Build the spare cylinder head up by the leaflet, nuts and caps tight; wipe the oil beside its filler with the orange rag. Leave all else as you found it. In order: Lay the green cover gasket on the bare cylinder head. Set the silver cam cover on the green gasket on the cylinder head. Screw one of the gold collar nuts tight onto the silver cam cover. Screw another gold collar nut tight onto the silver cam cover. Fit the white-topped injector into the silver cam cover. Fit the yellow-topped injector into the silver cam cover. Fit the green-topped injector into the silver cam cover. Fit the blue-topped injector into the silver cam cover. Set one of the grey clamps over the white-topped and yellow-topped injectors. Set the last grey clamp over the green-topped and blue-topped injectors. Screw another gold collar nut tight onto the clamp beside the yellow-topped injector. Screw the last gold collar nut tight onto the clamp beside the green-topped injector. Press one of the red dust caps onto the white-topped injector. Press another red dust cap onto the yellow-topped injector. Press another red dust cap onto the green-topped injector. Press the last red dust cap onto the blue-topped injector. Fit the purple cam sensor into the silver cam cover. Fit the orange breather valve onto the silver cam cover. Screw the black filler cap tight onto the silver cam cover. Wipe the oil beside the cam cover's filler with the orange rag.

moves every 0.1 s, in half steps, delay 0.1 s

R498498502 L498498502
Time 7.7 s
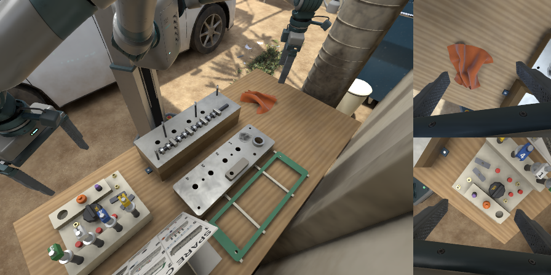C552 R407617308500600500476500403128e470512350 L579620426500600500476500403128e563563509

R500492502 L498492502
R500478502e504484500 L498478504e498484496
R498460504e504466500 L500460504e498466496
R498442504e504450500 L500442504e498448496
R498434504e506444501 L498432504e498442496
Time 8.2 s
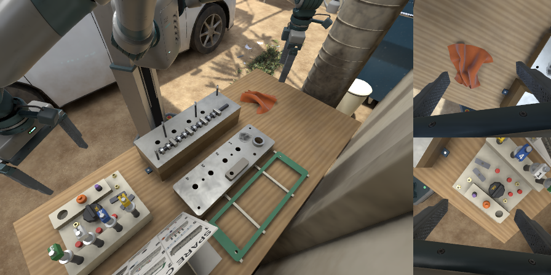C552 R407613308500600500476500403128e470507350 L579617426500600500476500403128e563558509

R498434502e506444501 L498434502e499442494
R498442502e504446498 L498442502e498446496
R498458502e501454494 L498458502e500456496
hold
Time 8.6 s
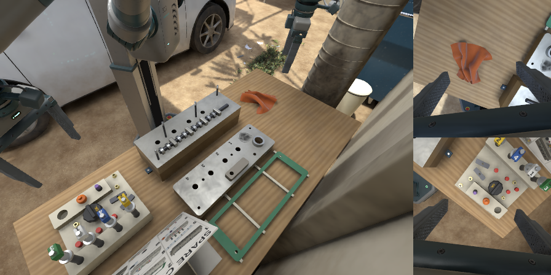C552 R407603308500600500476500403128e470498350 L579607426500600500476500403128e563549509

hold
R500496504
hold
hold
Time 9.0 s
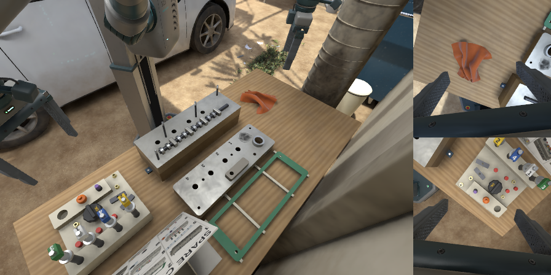C552 R407602308500600500476500403128e470496350 L579605426500600500476500403128e563547509

hold
hold
B500498494
B499494483
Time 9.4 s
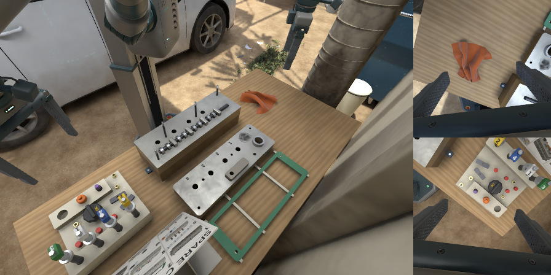C552 R406601308500600500476500403128e470496349 L578605425500600500475500403128e563547508

B498489468
B498485455
B497481442
B496478433
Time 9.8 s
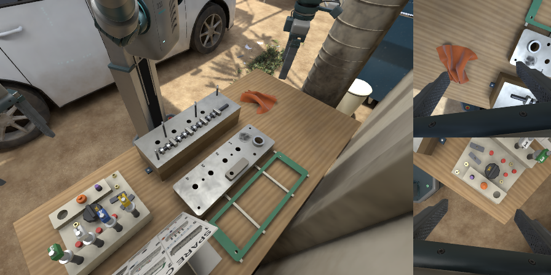C552 R383601307500600500464500407128e451496340 L568605402499600500463500407128e563547486

B495476427
B495475424
B495475424
B496476427
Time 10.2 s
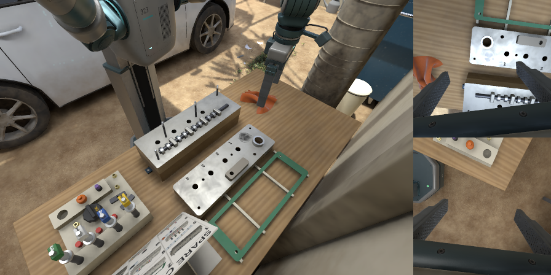C552 R341602312500600500445500417128e415496329 L542605364500600500444500417128e556547448

B496478432
B497481441
B497484452
B498489466
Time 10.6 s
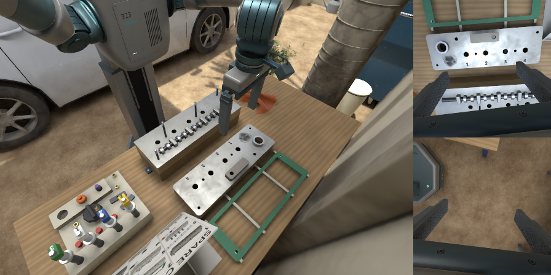C552 R309602322500600500431501428128e385496327 L517605339500600501431500428128e545547419

B499494480
hold
hold
hold
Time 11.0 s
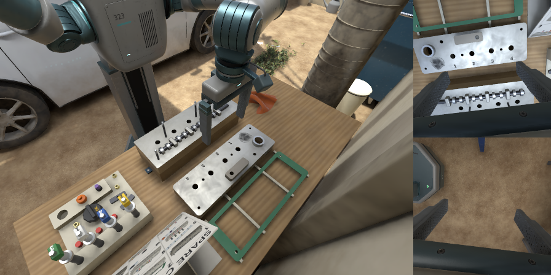C552 R304601325500600500428500430128e380496327 L512605334500600500428500430128e542547414

L498498502
hold
hold
hold
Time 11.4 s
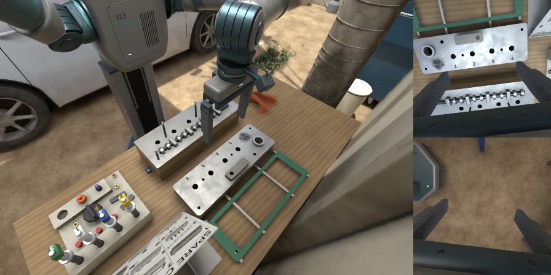C552 R303602325500600501428500430128e379496327 L511605334500600500428500431128e542547413

hold
R479490435485496510500 L523538495500536500482
R457486364471492521500 L542578485500570500465
R444480302461486528500 L559614475500598500500
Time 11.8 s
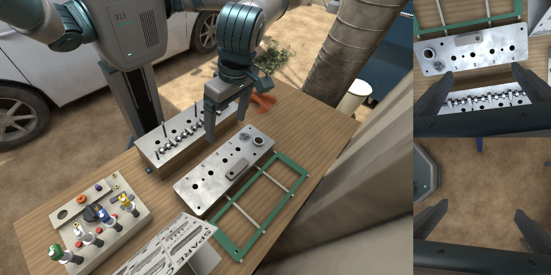C552 R301601317496600494430493429128e380496327 L514609334500600500419500442093e543551413

R451480281456480531500e499508494 L566624469500608500482e503580490
R462478276454476529500e488504497 L568626472498612500500e499578490
R471476281454472529500 L568624474498614500483e495574489
R484474289455468527500 L567622476498614500500
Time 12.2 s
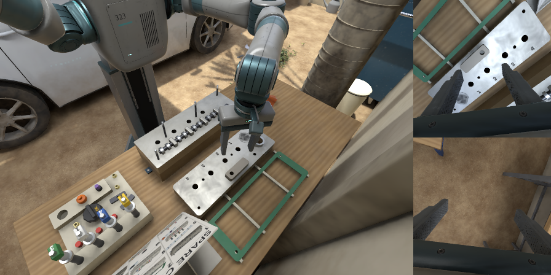C552 R294598281483594470442466426128e378498325 L525630328499600501400499500058e543563412

R494476306457468525500 L563616475498608498500
R502484363468476518500e488524484 L544586481498578498500
R503488424481486510500e515540472 L525546491
R501492474e539554458
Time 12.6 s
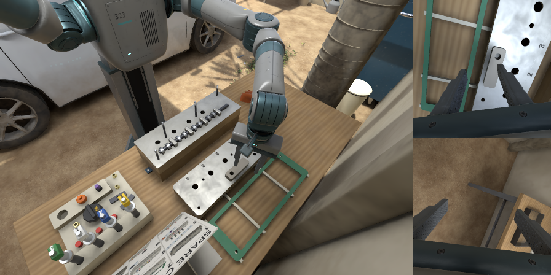C552 R294596256479585451457447427128e376500323 L533646325500600501411499546058e541573410

Re546562451
Re548568449
Re544574449
Re542580451
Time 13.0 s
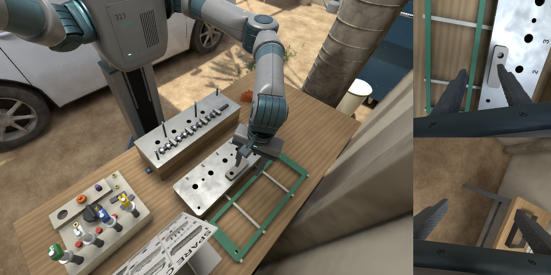C552 R294595255479584450458446427128e383510316 L534646325500600500412500548058e542573410

Re538584452
R500496502e534586454
Re529588457
Re525594459 L500498504
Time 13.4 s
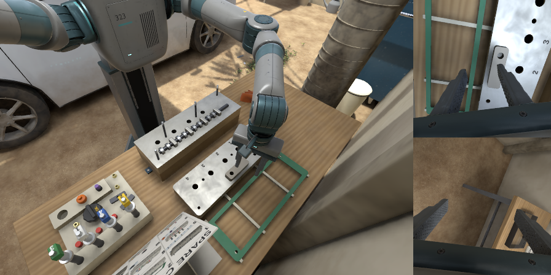C552 R294595255479584450458446427128e389523309 L534646325500600500412500548058e542573410

Re519596462
Re514598465
Re509594471
Re503600472
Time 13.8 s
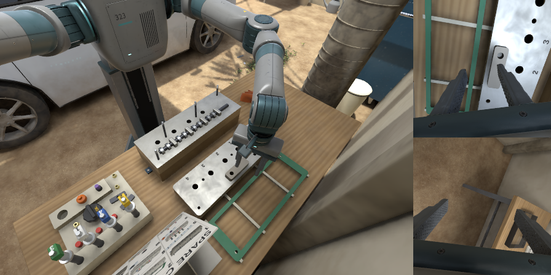C552 R294595255479584450458446427128e391538303 L534646325500600500412500548058e542573410

Re499600476
Re492600479
Re488594484
Re481594488
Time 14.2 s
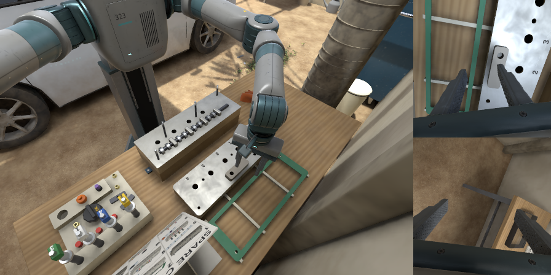C552 R294595255479584450458446427128e391553300 L534646325500600500412500548058e542573410

R502496502e479596490 Le495498495
R502496502e475596493
Re470594497 Le493500495
Re468588500
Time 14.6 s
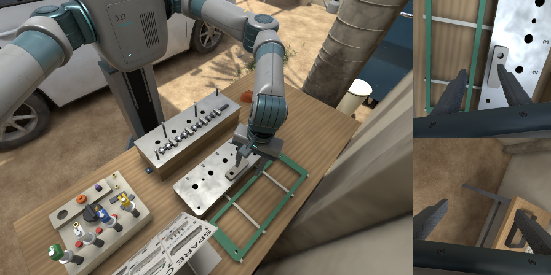C552 R294595255479584450458446427128e386569298 L534646325500600500412500548058e542573410

Re463584504
R508496469492490503500e473570505 L510520499500518500482
R519490406479476510500 L529554489500550500500
R538486345466460516500 L540572485500566500500
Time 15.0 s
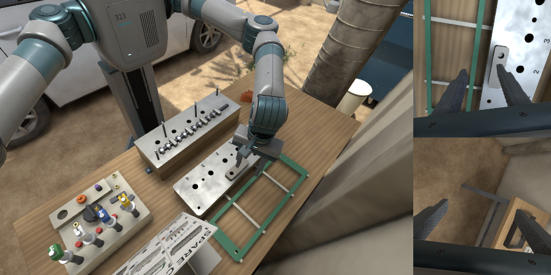C552 R295595250480582446462443427128e382580299 L535649324500600500417500555040e541575409

R562484312457448519500 L532558488500552500500
R589486305454438519500 L517530496
R614488318452430515500 L506508503498510500500
R639492341450424510500 L502498504
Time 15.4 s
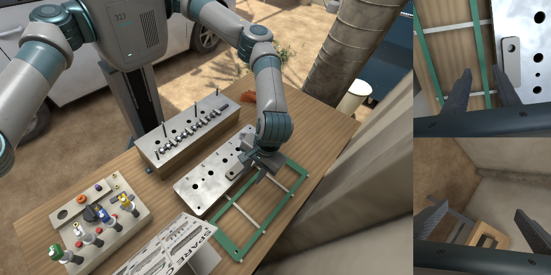C552 R307594219494565425491424435128e383583299 L539657322500600500431500573040e538580407

R671496367451416504500e485560510 L500496504
R698502404456410497500e462590518
R717508449465406488500e447606526
R724510498476404479500e438598529
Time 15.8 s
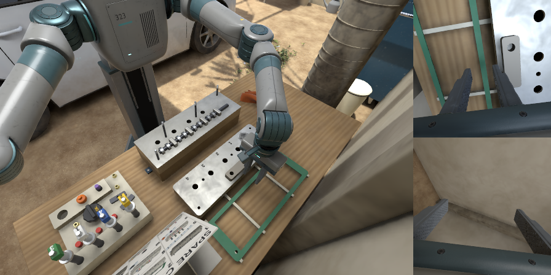C552 R337594201532546417517411457128e379595301 L539656322500600500432500573040e539580408

R721506542489406473500e440580529
R713500577503412470500e445564526
R705494604520418470500e453552525
R697488622533424472500e459538519
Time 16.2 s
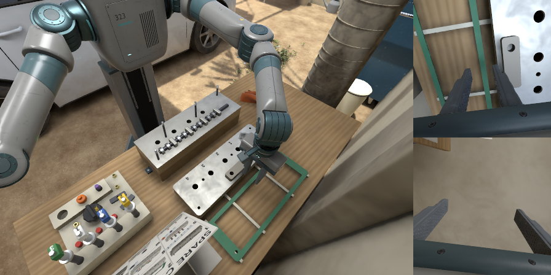C552 R371595209573537443521408468128e371607306 L539656322500600500431500573040e539580408

R690482635547430477500e466524514
R683478644558438485500e475514509
R674476647565446495500e475504505
R666474650570456508500e478492501 Le493494489
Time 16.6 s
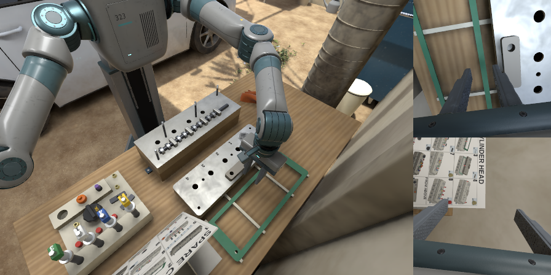C552 R401592231590540483527418450128e366611308 L539656322500600500431500573040e539580408

R663474654574464519500e483480494
R655474655575472531500e485466490
R645478652572482541500e480452486
R635482651567492550500e480438482
